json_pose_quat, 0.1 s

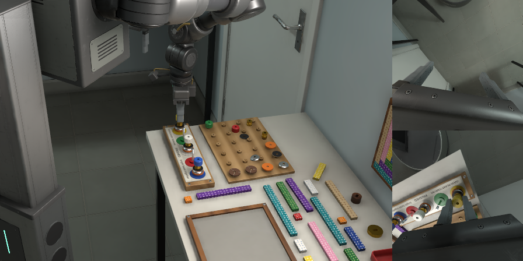R 446 -137 82, -1 0 -100, 85 53 -1, 24. L 633 172 170, 0 0 -100, 0 100 0, 110. Camera -801 -832 1010, 73 37 -57, 48 -88 3
{"right": {"position": [0.446, -0.137, 0.082], "rotation": [0.002, -0.485, -0.875, 0.002], "gripper": 0.024}, "left": {"position": [0.633, 0.172, 0.170], "rotation": [0.000, 0.000, -1.000, 0.000], "gripper": 0.110}}

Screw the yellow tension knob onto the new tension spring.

{"right": {"position": [0.446, -0.137, 0.078], "rotation": [0.001, -0.485, -0.874, 0.002], "gripper": 0.000}, "left": {"rotation": [0.000, 0.001, -1.000, 0.000]}}
